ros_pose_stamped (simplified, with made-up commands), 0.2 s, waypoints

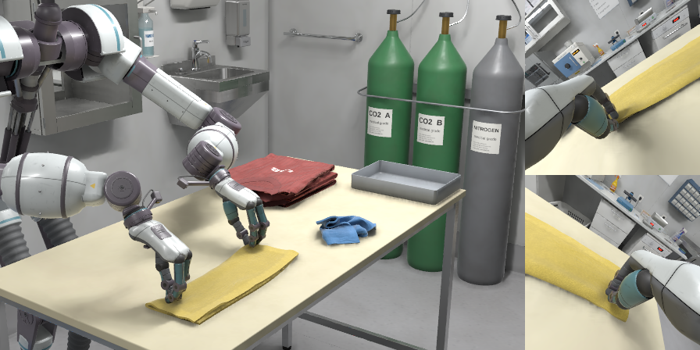R 830 -284 26, 4 -1 -100, 100 -3 4, 0, tips 19 54 152, 30 63 155, 6 61 154. L 788 61 31, 27 1 -96, -96 -3 -27, 0, tips 21 -47 152, 29 -67 154, 5 -64 154. Base. Camera 1883 -1396 764, -56 77 -29, 81 59 0
right_pose: {position: {x: 0.8302, y: -0.2839, z: 0.0256}, orientation: {x: 0.719, y: 0.695, z: 0.012, w: 0.016}}
right_gripper: {position: 0.0000}
right_thumb: {thumb_x: 0.0193, thumb_y: 0.0537, thumb_z: 0.1522}
right_index: {index_x: 0.0299, index_y: 0.0635, index_z: 0.1548}
right_middle: {middle_x: 0.0055, middle_y: 0.0611, middle_z: 0.1537}
left_pose: {position: {x: 0.7876, y: 0.0611, z: 0.0306}, orientation: {x: -0.712, y: 0.689, z: -0.094, w: 0.099}}
left_gripper: {position: 0.0000}
left_thumb: {thumb_x: 0.0207, thumb_y: -0.0471, thumb_z: 0.1523}
left_index: {index_x: 0.0292, index_y: -0.0675, index_z: 0.1540}
left_middle: {middle_x: 0.0054, middle_y: -0.0640, middle_z: 0.1545}
base: {forward: 0.0000, left: 0.0000, turn_left: 0.000}

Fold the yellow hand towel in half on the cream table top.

right_pose: {position: {x: 0.8149, y: -0.2986, z: 0.0235}, orientation: {x: 0.719, y: 0.695, z: 0.010, w: 0.015}}
right_thumb: {thumb_x: 0.0233, thumb_y: 0.0673, thumb_z: 0.1466}
right_index: {index_x: 0.0297, index_y: 0.0511, index_z: 0.1500}
right_middle: {middle_x: 0.0055, middle_y: 0.0575, middle_z: 0.1520}
left_pose: {position: {x: 0.7741, y: 0.0462, z: 0.0307}, orientation: {x: -0.711, y: 0.688, z: -0.100, w: 0.107}}
left_thumb: {thumb_x: 0.0226, thumb_y: -0.0611, thumb_z: 0.1475}
left_index: {index_x: 0.0290, index_y: -0.0590, index_z: 0.1508}
left_middle: {middle_x: 0.0065, middle_y: -0.0586, middle_z: 0.1521}
base: {forward: 0.0000, left: 0.0001, turn_left: 0.000}
